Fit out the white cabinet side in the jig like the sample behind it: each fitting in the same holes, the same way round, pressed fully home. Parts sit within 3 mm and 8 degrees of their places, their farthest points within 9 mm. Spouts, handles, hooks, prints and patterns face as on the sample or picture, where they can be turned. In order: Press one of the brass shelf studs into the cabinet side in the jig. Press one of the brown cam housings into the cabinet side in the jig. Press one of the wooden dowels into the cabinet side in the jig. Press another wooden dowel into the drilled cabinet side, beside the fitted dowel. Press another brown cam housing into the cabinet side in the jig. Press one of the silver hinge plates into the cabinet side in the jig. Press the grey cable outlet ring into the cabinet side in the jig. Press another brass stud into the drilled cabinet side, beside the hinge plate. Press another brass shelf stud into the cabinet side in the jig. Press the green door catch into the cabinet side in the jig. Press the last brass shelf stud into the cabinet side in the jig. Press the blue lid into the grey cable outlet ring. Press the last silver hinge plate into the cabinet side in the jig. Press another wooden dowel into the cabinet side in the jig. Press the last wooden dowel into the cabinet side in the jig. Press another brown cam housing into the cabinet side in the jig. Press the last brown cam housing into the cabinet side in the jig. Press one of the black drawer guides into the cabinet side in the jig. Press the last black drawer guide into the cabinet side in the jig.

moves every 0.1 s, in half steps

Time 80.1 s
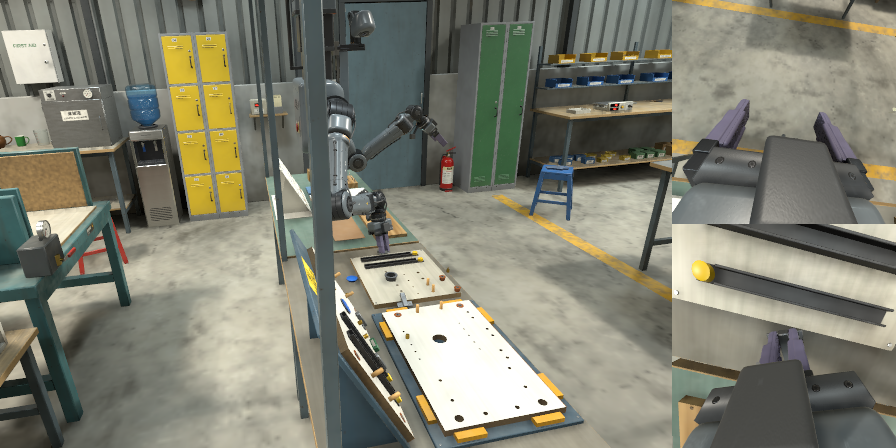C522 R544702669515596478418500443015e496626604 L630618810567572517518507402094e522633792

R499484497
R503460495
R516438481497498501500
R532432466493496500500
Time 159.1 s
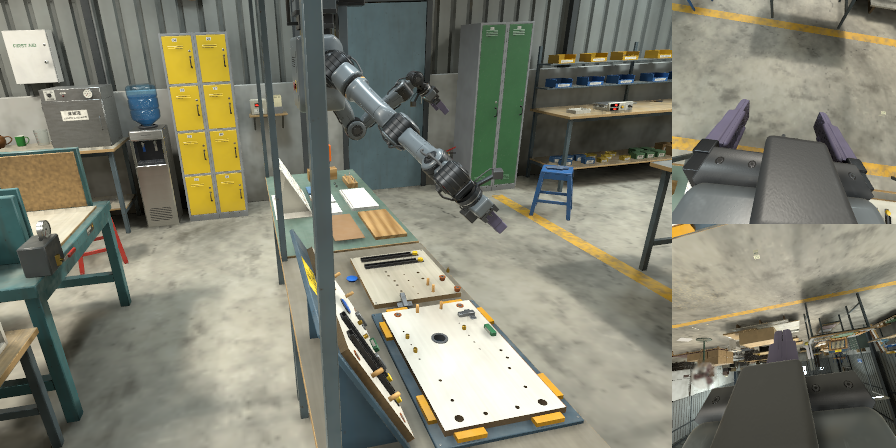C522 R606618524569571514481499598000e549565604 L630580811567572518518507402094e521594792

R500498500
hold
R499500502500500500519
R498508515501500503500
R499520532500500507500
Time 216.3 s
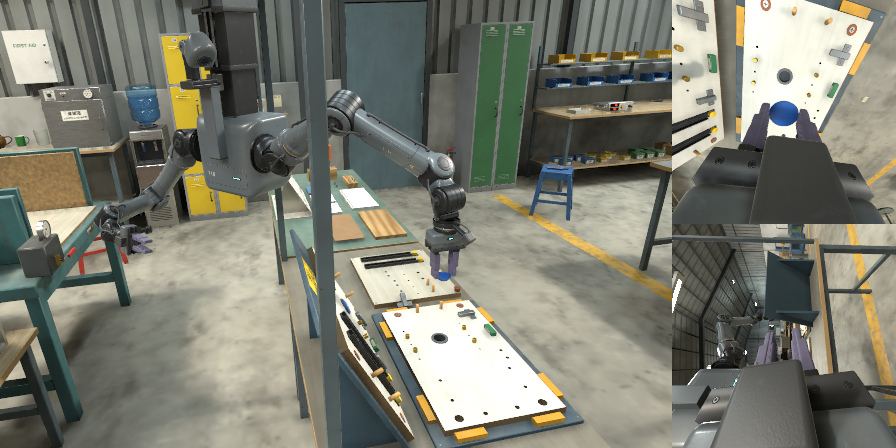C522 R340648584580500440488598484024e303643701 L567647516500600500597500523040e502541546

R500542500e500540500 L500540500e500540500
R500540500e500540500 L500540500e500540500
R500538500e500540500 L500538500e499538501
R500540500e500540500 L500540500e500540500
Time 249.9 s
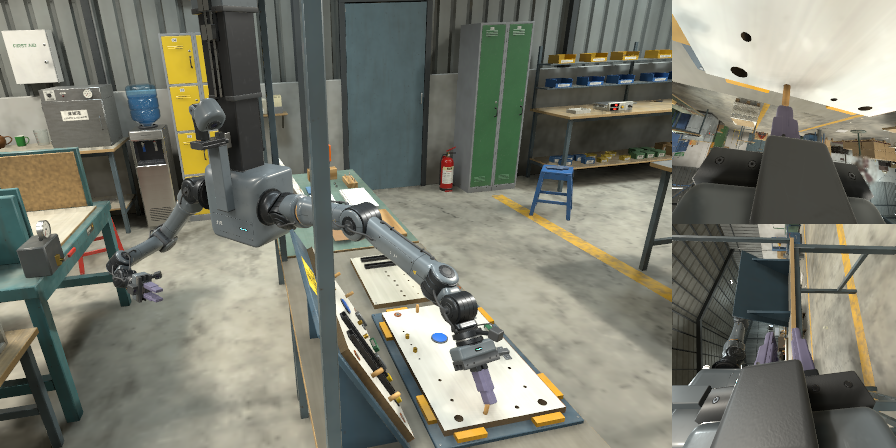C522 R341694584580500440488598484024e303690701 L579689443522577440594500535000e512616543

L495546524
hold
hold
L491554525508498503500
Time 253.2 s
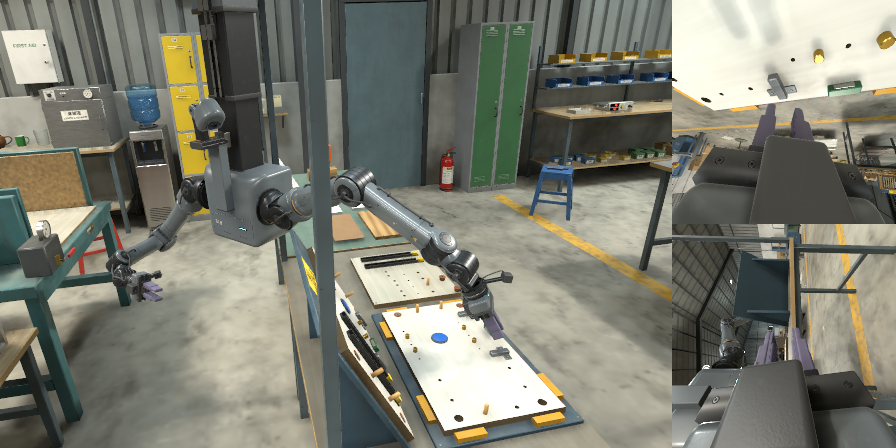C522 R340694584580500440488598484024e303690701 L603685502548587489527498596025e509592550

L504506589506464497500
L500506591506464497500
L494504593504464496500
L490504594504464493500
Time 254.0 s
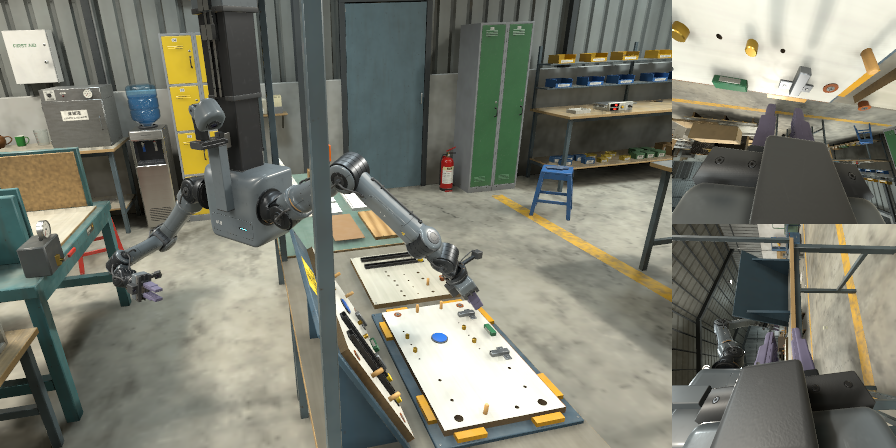C522 R340694584580500440487598484024e303690701 L599687544552582523471492595025e505583553

L470506602506466489500e489488500
L465506604505466487500e487488498
L461506605505468487500
L460506603506468486500
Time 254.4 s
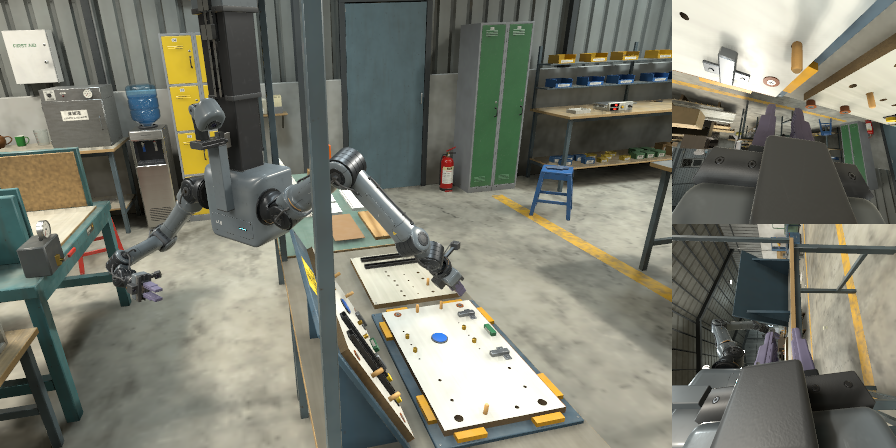C522 R340694584580500440487598484024e303690701 L592688565552577537450493586025e503580554

L456506602506470486500
L454506600506472486500
L453506599506472486500
L453506593506474486500
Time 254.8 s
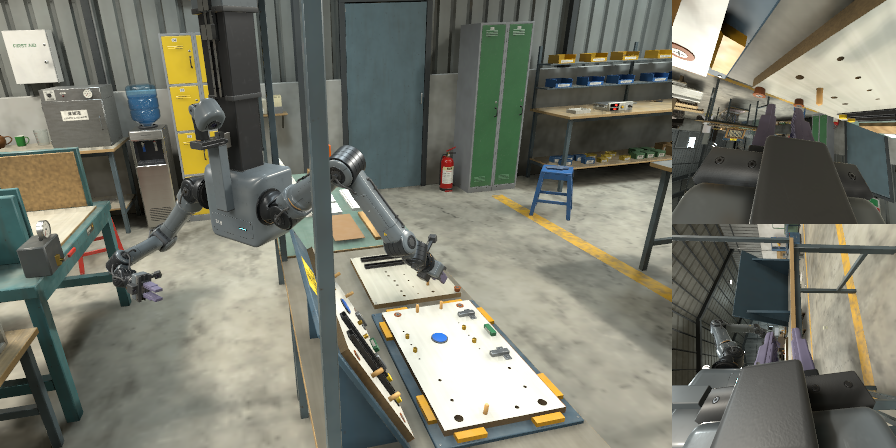C522 R340694584580500440487598484024e303690701 L583689587550570551431496573025e503579555

L464510570505482487500
L477512543503488492500
L488508519
hold
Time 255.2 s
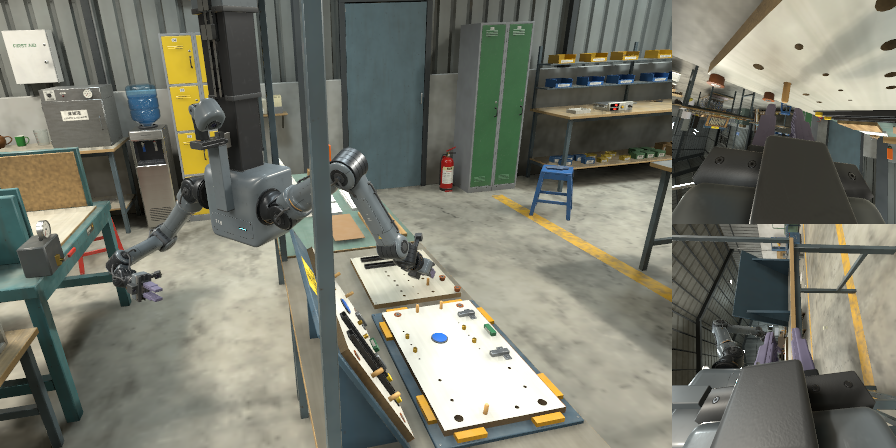C522 R340694585580500440487598484024e303690701 L575691601548564559422500563025e505581554

hold
hold
hold
L501514499
L502526496
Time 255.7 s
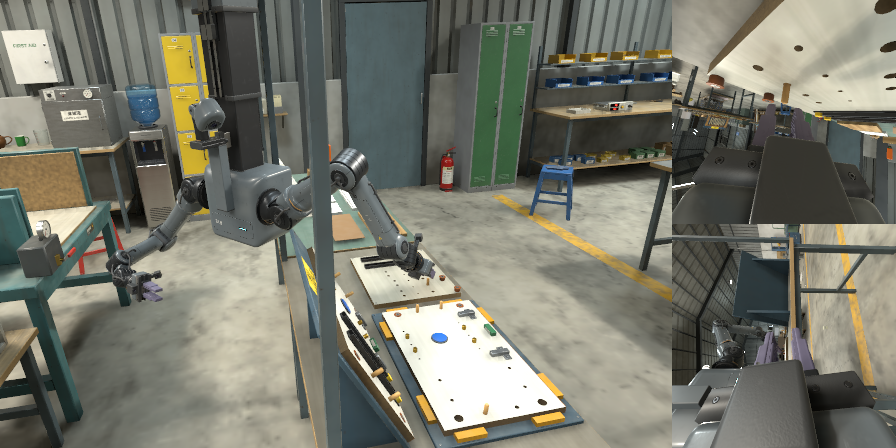C522 R340694584580500440487598484024e303690701 L576692601548564559422500563025e505582554

L500532497
L500530497
L500518500
hold
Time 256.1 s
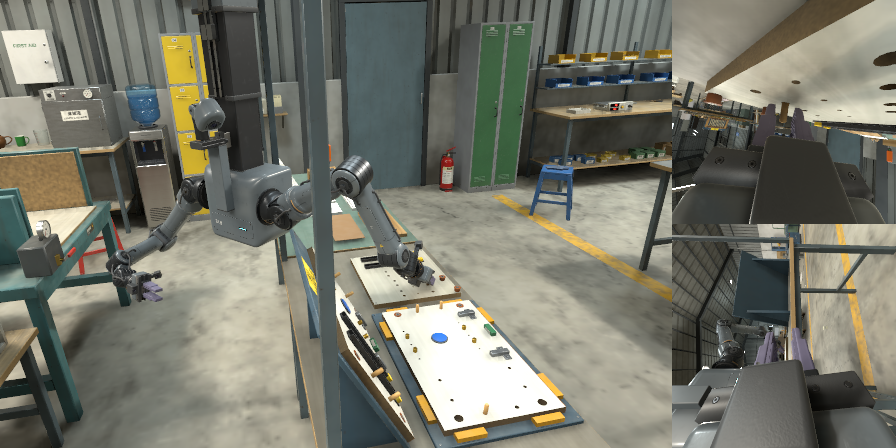C522 R340694584580500440487598484024e303690701 L576698600548564559422500563025e508586553

L500500500
L500500500500500500475
L500500500
hold
hold
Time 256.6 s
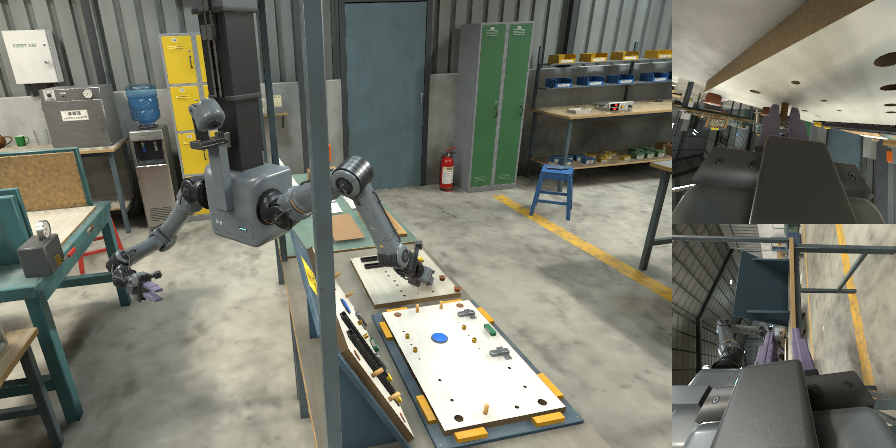C522 R340694584580500440487598484024e303690701 L576698600548564559422500563010e508586553

hold
hold
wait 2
L500478500
L503458494501502501500
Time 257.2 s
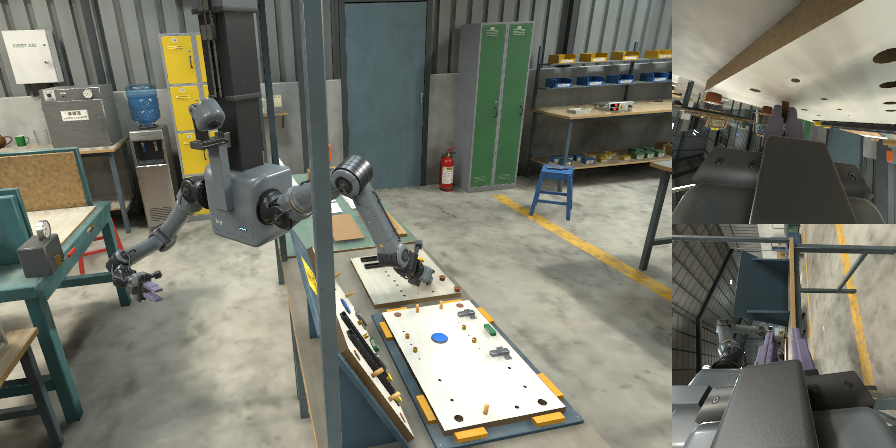C522 R340694584580500440487598484024e303690701 L576698600548564559422500563008e507585553

L520456465503510506500
L535464435504522510500
L544474412504530510500e478492488
L548484403502534511500e483500485
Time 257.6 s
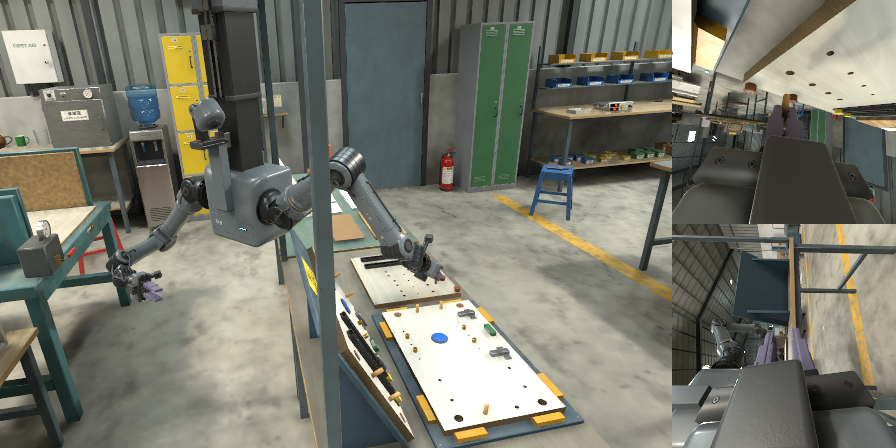C522 R340694584580500440488598484024e303690701 L582688588553566554433494574008e502580553

L547488401504536513500
L543490402504536513500
L539492404502536511500
L536492401501536510500
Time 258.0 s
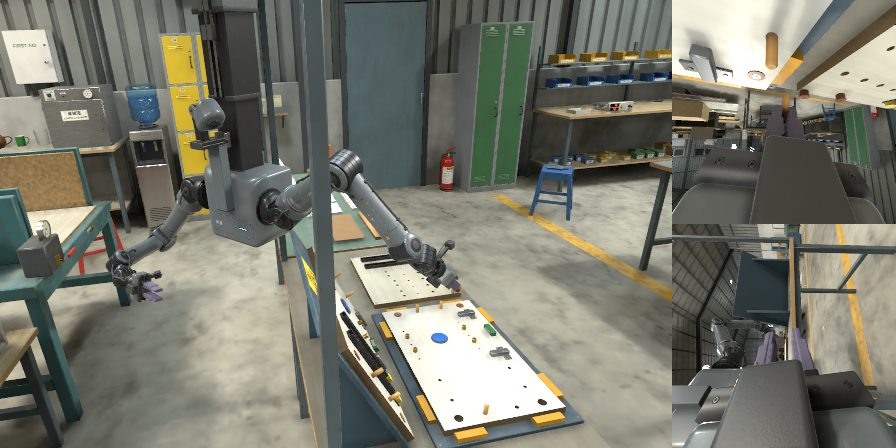C522 R340694584580500440487598484024e303690701 L592686566559570540456486589008e501581550

L533492401501538510500
L529494402501538510500
L526494402501536510500
L523494402500536508500
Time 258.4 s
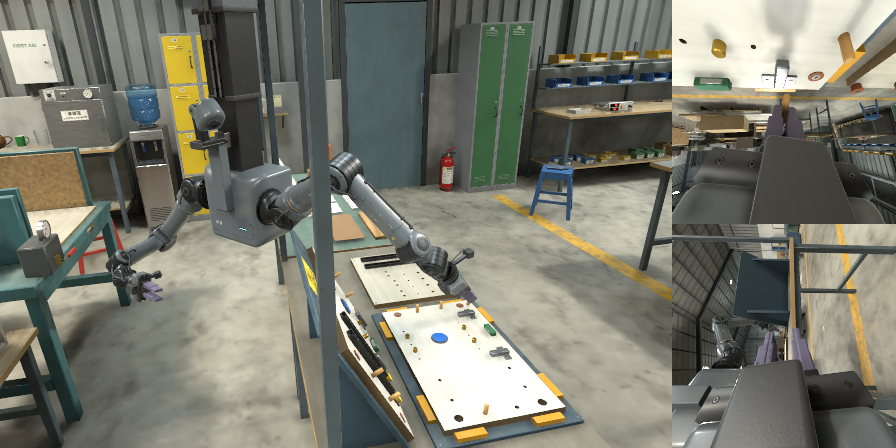C522 R340694584580500440487598484024e303690701 L598684544562574524484482597008e501583549

L519496400497538508500
L516498400497538508500e504512493
L513496400497538506500
L512496401496538504500
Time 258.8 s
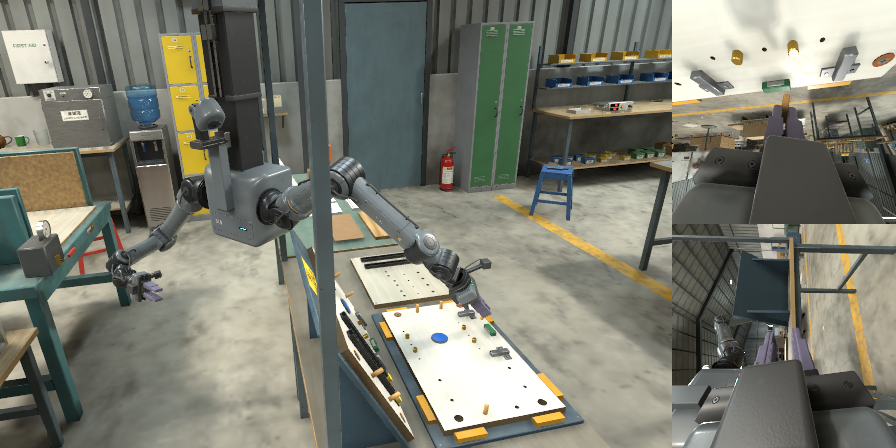C522 R340694584580500440487598484024e303690701 L602683522562578505513483598008e502586548

L508500400493538504500
L506498401491538503500
L502498402493538501500
L499498400492536500500
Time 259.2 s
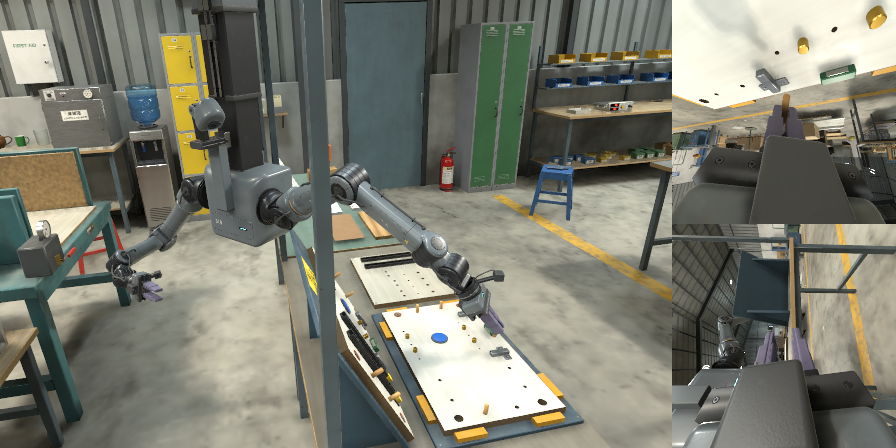C522 R340694585580500440487598484024e303690701 L603683500559579484541488591008e506590547

L496500399490536498500
L495500401487536498500
L492500401487536498500
L490500402486536497500
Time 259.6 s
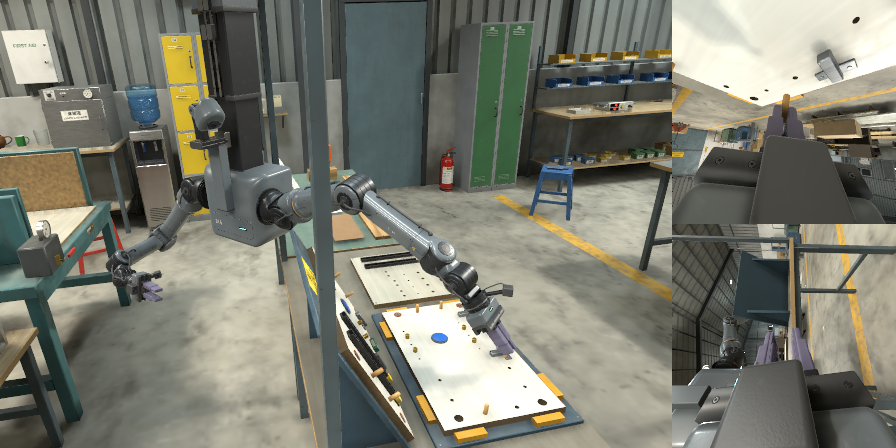C522 R340694584580500440487598484024e303690701 L602683477552577462564494577008e510598547

L488500402483536494500
L485502402482534492500
L485510408482532492500
L484518419483530494500
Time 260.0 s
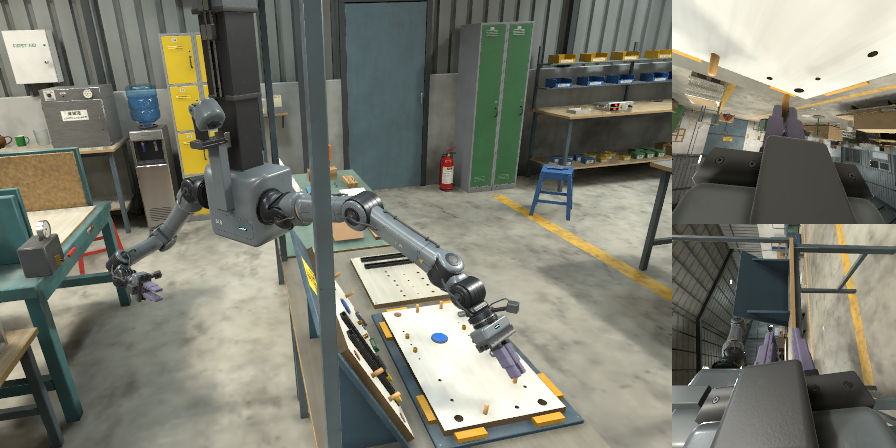C522 R340694584580500440487598484024e303690701 L599683458544570443580498560008e515612547

L490530449490518495500
L496538479
L500528494
hold
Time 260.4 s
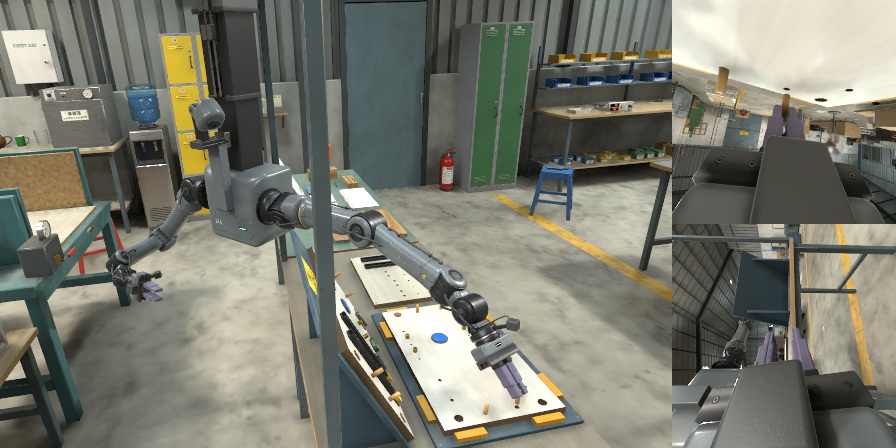C522 R340694584580500440487598484024e303690701 L598690449539565435586500551008e518624547

hold
hold
hold
hold
hold
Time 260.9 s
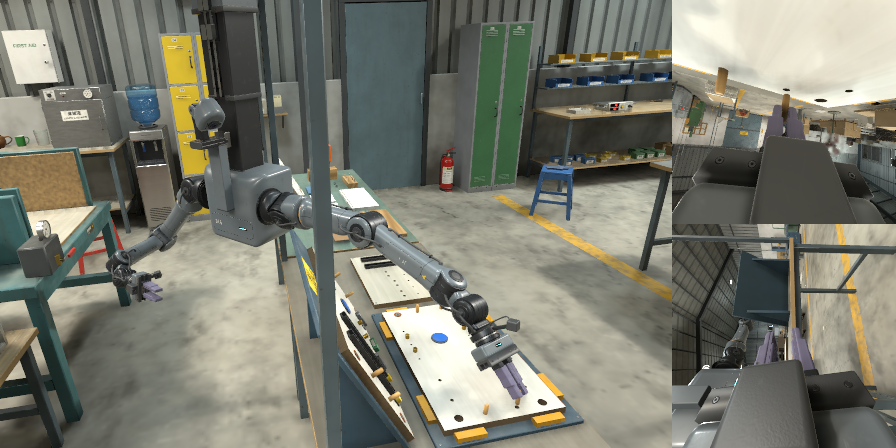C522 R340694584580500440487598484024e303690701 L598690449539565435586500551008e518624547

L500502497499500499500
L499504496
L499508499497500500500
L500508500
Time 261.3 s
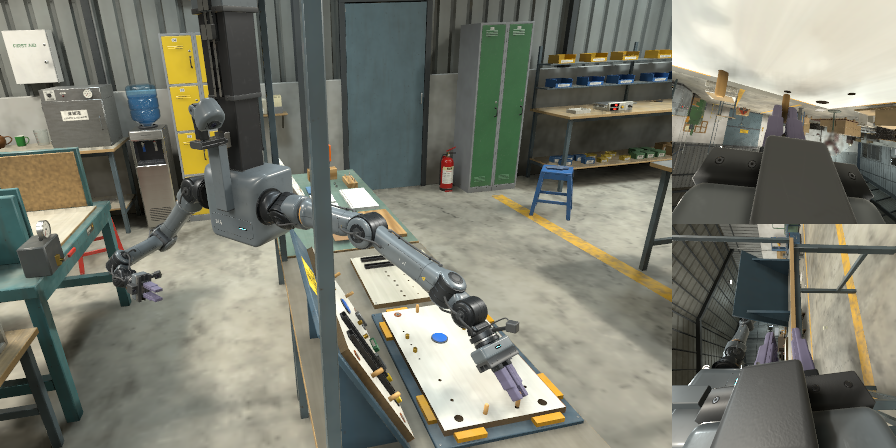C522 R340694584580500440487598484024e303690701 L598691448540564434586500551008e518625547

L500510500
L500508500
L500510500
L500514503503500500500
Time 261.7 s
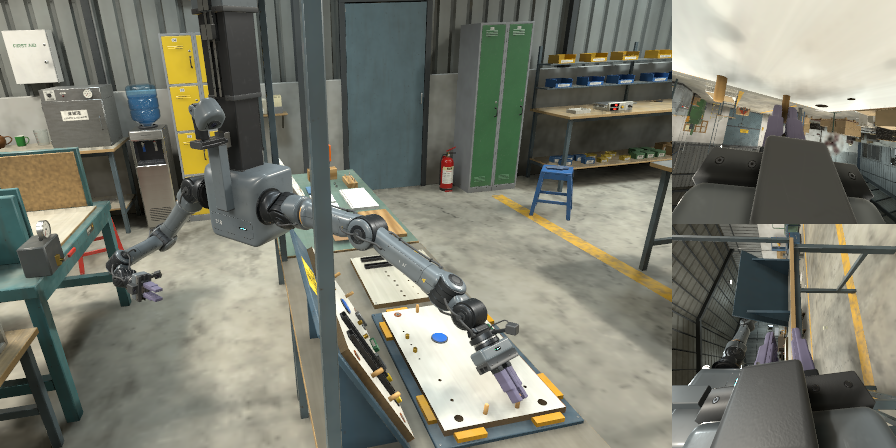C522 R340694585580500440487598484024e303690701 L598692448540564434586500551008e518626547

L498522504
L498528507
L497532508501500501500
L497534511503498503500
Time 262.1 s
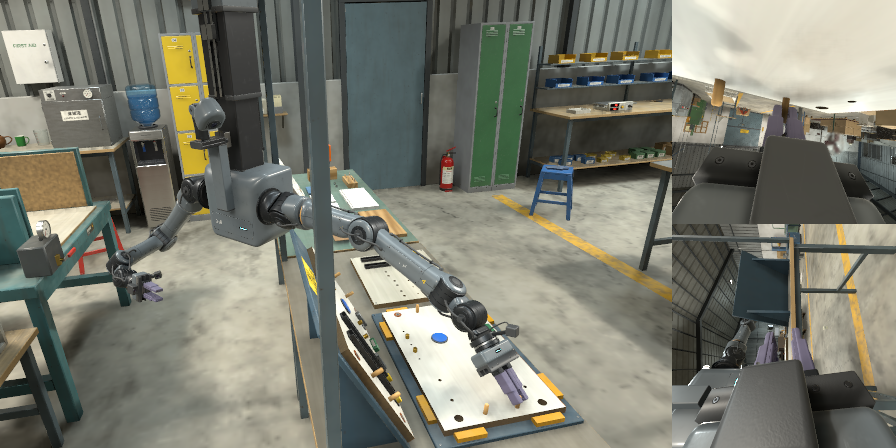C522 R340694584580500440488598484024e303690701 L598693448540563434586499551008e518628547

hold
hold
hold
L495516510503500503500
L497504506501500501510
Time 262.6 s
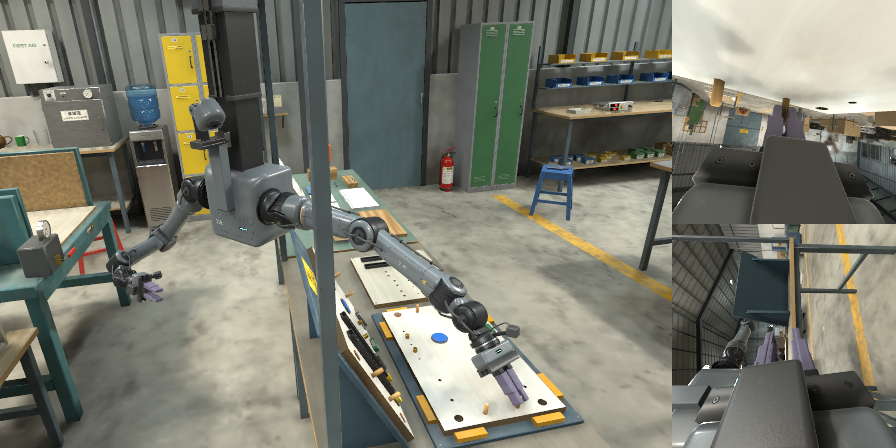C522 R340694584580500440488598484024e303690701 L598694448540563434586500552008e518628547

L497502506500500500500
hold
L497502503
hold
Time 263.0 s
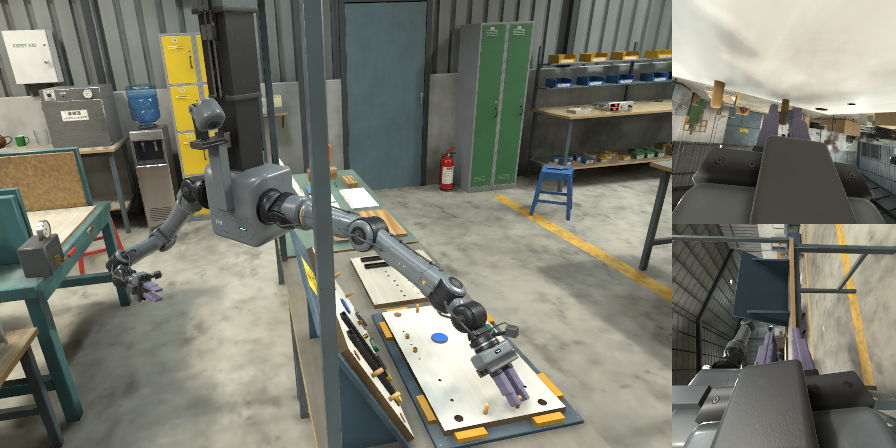C522 R340694584580500440487598484024e303690701 L598694448540563434586500552018e518628547

hold
L500496500
L499482499
L499470499
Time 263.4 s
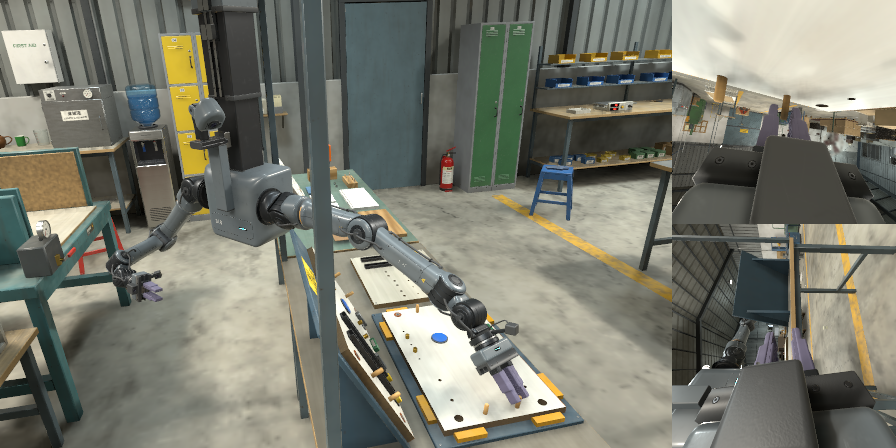C522 R340694585580500440487598484024e303690701 L598691448540563434586500552018e518626547

L503466497
L504472493
L503484494
hold
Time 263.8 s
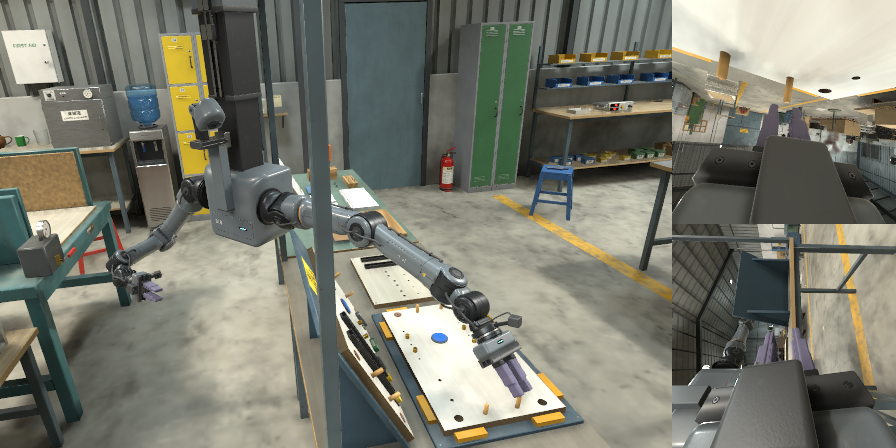C522 R340694584580500440487598484024e303690701 L598686447540564434586500552018e518624547

hold
L500500500500500500482
hold
hold
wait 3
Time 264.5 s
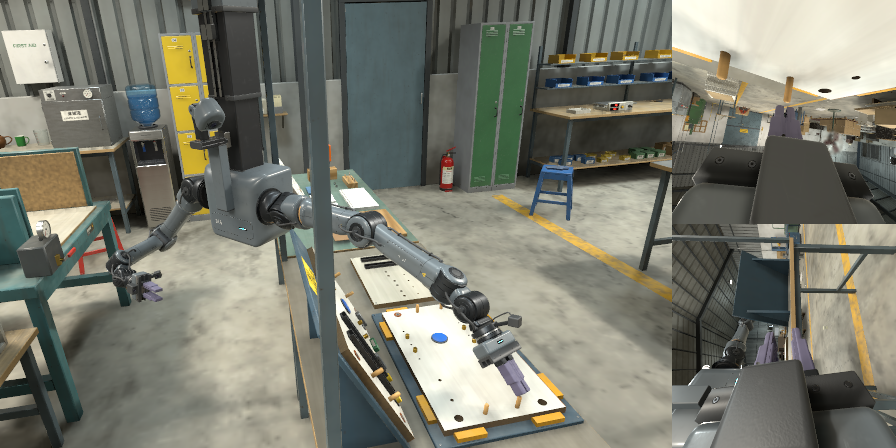C522 R340694584580500440487598484024e303690701 L598686447540564434586500552000e518624547

hold
L500504500
L501510501
L500514503
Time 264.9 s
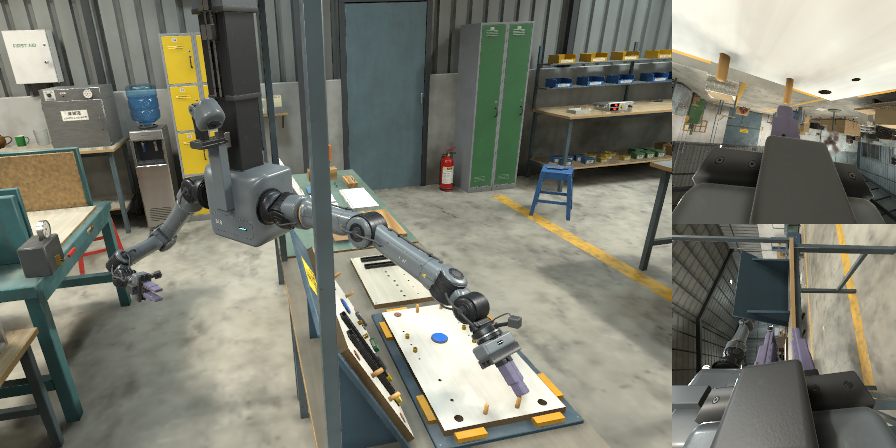C522 R340694584580500440487598484024e303690701 L598687447540563434586500552000e518625547

L497518506501500501500
L494526511506500503500
L494536520
L491546525507500504500
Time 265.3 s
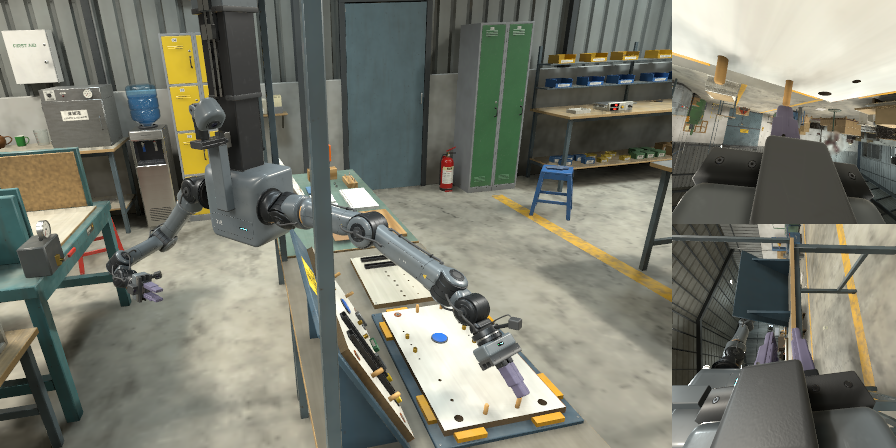C522 R341694584580500440488598484024e303690701 L599688447540563434586499551000e518624547

L488554528508498506500
L491554528
L491548525
L491548525508500506500
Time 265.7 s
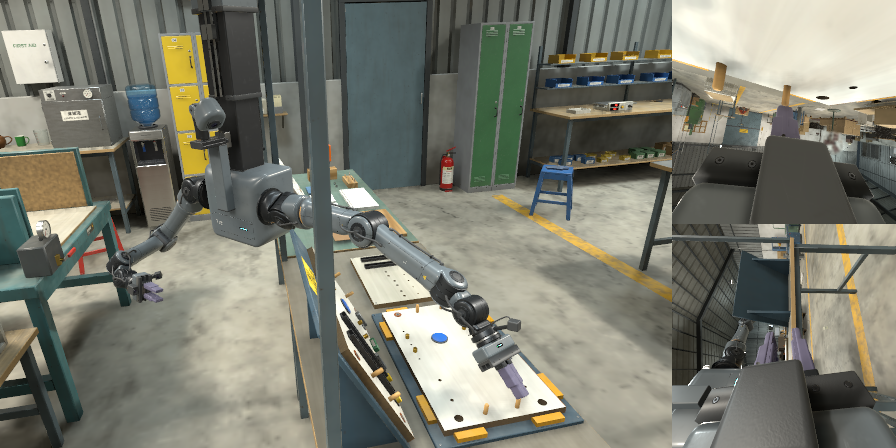C522 R341694584580500440488598484024e303690701 L598689448540563434586499552000e518624547

hold
hold
hold
L486558529510498507500
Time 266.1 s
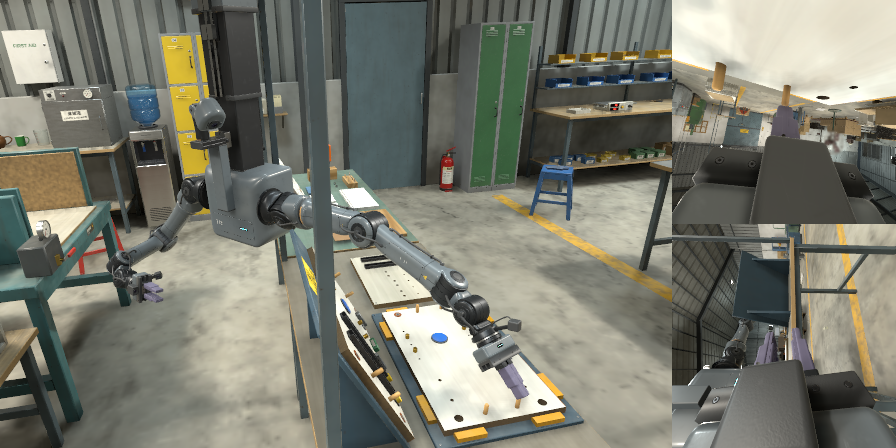C522 R341694583580500440488598484024e303690701 L599689447540563434586499551000e518624547

L483570535511498509500
L482580539514498509500
L479586545515498510500
L479588547
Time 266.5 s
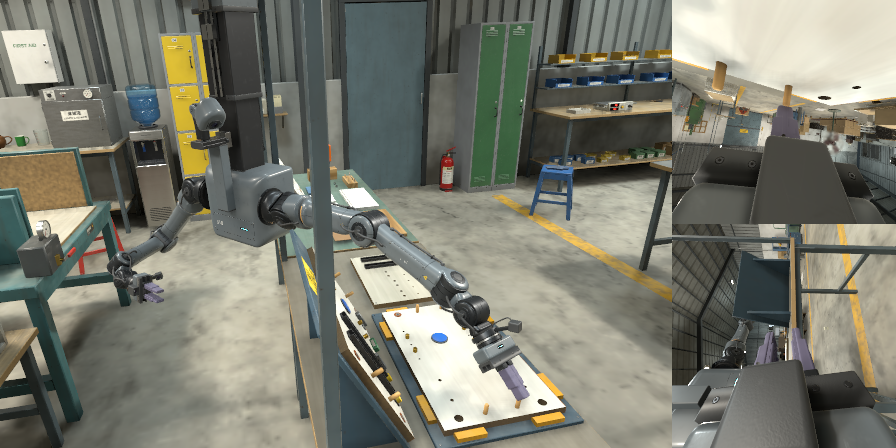C522 R342694583580500440488598484024e303690701 L598689447540564434586500552000e518624547

L480584546
L485568539511498509500
L488542531508498506500
L488536531507500504500
